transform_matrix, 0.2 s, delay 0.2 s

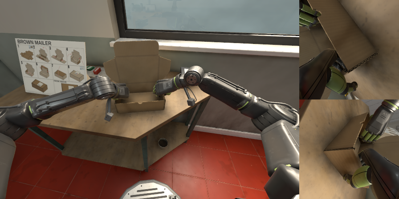R 542 -110 26, 54 2 -84, -3 100 0, 3, tips 14 36 124, 20 54 126, 3 54 125, -12 55 121, -28 54 109. L 543 130 37, 61 50 -62, -37 87 33, 44, tips 14 -17 124, 21 -75 125, 4 -76 125, -13 -76 121, -27 -77 109. Base. Head -5 44. Camera 99 -8 422, 72 -7 -69, -9 -100 0
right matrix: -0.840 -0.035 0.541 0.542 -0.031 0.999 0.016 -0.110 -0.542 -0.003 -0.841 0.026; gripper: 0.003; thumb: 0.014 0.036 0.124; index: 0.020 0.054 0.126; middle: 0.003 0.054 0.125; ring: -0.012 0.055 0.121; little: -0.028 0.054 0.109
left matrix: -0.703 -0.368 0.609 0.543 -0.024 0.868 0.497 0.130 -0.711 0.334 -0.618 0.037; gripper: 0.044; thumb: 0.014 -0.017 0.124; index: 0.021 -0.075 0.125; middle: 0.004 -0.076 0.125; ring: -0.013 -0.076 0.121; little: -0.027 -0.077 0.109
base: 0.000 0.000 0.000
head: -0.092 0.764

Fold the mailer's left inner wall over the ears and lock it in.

right matrix: -0.848 -0.033 0.528 0.541 -0.032 0.999 0.012 -0.111 -0.528 -0.007 -0.849 0.015; gripper: 0.000; thumb: 0.020 0.077 0.102; index: 0.019 0.031 0.115; middle: 0.005 0.043 0.119; ring: -0.012 0.051 0.119; little: -0.027 0.052 0.108
left matrix: -0.682 -0.439 0.585 0.544 -0.019 0.810 0.586 0.133 -0.731 0.388 -0.561 0.018; gripper: 0.029; thumb: 0.016 -0.026 0.123; middle: 0.004 -0.075 0.125; ring: -0.013 -0.074 0.122; little: -0.027 -0.075 0.109
